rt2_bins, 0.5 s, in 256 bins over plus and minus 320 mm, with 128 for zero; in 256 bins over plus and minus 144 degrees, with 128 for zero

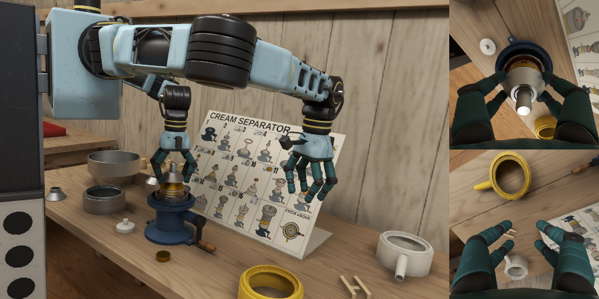R 451 -416 230, 0 1 -100, 0 100 1, 37, tips 19 -26 132, 19 27 131, -19 26 131, -19 -25 131. L 264 -87 173, 0 0 -100, 99 -11 0, 53, tips 19 34 131, 19 -35 131, -19 -36 131, -19 35 131. Base. Camera -76 -939 473, 49 84 -22, 87 -49 9

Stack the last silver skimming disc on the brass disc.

0 128 128 128 128 128 128 171 128 128 128 128 128 128 128 128 128 128 128 128 128 128 121 128 128 128 168 128 128 128 128 128 128 128 128 128 128 128 128 128 128 128
